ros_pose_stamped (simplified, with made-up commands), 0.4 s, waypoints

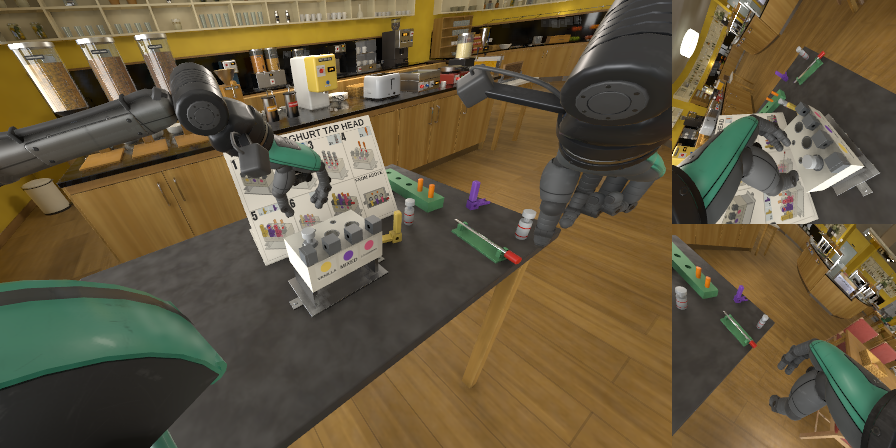R 500 30 230, 5 1 -100, 98 -21 5, 40, tips 15 19 125, 24 74 125, 6 74 125, -10 40 66, -22 39 60. L 395 367 216, 10 24 -97, -95 32 -2, 38, tips 15 -20 124, 24 -73 125, 6 -73 126, -10 -40 66, -21 -39 59. Base. Head 39 28. Camera 139 58 437, 61 56 -56, 63 -77 -10
right_pose: {position: {x: 0.5004, y: 0.0304, z: 0.2296}, orientation: {x: 0.776, y: 0.630, z: 0.020, w: 0.013}}
right_gripper: {position: 0.0401}
right_thumb: {thumb_x: 0.0145, thumb_y: 0.0193, thumb_z: 0.1246}
right_index: {index_x: 0.0237, index_y: 0.0742, index_z: 0.1254}
right_middle: {middle_x: 0.0065, middle_y: 0.0744, middle_z: 0.1251}
right_ring: {ring_x: -0.0099, ring_y: 0.0399, ring_z: 0.0660}
right_little: {little_x: -0.0215, little_y: 0.0386, little_z: 0.0597}
left_pose: {position: {x: 0.3945, y: 0.3670, z: 0.2162}, orientation: {x: -0.578, y: 0.805, z: 0.069, w: 0.113}}
left_gripper: {position: 0.0377}
left_thumb: {thumb_x: 0.0150, thumb_y: -0.0201, thumb_z: 0.1245}
left_index: {index_x: 0.0236, index_y: -0.0727, index_z: 0.1254}
left_middle: {middle_x: 0.0062, middle_y: -0.0731, middle_z: 0.1257}
left_ring: {ring_x: -0.0101, ring_y: -0.0404, ring_z: 0.0657}
left_little: {little_x: -0.0211, little_y: -0.0395, little_z: 0.0591}
base: {forward: 0.0000, left: 0.0000, turn_left: 0.000}
head: {pan: 0.688, tilt: 0.481}

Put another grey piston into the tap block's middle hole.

right_pose: {position: {x: 0.5005, y: 0.0304, z: 0.2296}, orientation: {x: 0.776, y: 0.630, z: 0.020, w: 0.013}}
right_gripper: {position: 0.0398}
right_thumb: {thumb_x: 0.0146, thumb_y: 0.0191, thumb_z: 0.1246}
right_index: {index_x: 0.0236, index_y: 0.0739, index_z: 0.1254}
right_middle: {middle_x: 0.0065, middle_y: 0.0745, middle_z: 0.1251}
right_ring: {ring_x: -0.0099, ring_y: 0.0399, ring_z: 0.0655}
right_little: {little_x: -0.0213, little_y: 0.0386, little_z: 0.0598}
left_pose: {position: {x: 0.3945, y: 0.3670, z: 0.2159}, orientation: {x: -0.579, y: 0.805, z: 0.069, w: 0.113}}
left_thumb: {thumb_x: 0.0152, thumb_y: -0.0195, thumb_z: 0.1245}
left_middle: {middle_x: 0.0061, middle_y: -0.0731, middle_z: 0.1257}
left_ring: {ring_x: -0.0102, ring_y: -0.0407, ring_z: 0.0655}
left_little: {little_x: -0.0215, little_y: -0.0395, little_z: 0.0585}
base: {forward: 0.0097, left: -0.0113, turn_left: 0.058}
